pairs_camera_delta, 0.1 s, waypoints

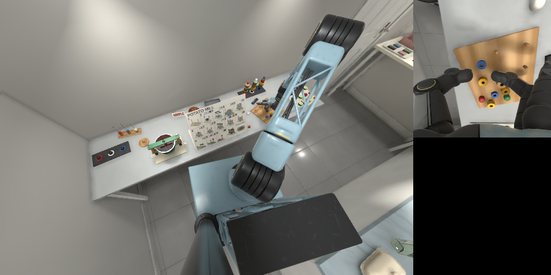R 514 -197 1139, -1 44 90, -40 -83 40, 34, tips 0 -30 158, 30 123 159, 0 28 160, -30 125 157. Base. Camera 982, 0 -45 -89

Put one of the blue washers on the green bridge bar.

position x=+1 y=+11 z=+25 grip=+1 thumb thumb_x=+0 thumb_y=+0 thumb_z=+0 index index_x=+0 index_y=+3 index_z=-3 middle middle_x=+0 middle_y=+0 middle_z=+0 ring ring_x=+0 ring_y=+0 ring_z=+0 | base forward=+0 left=+0 turn_left=+0.0
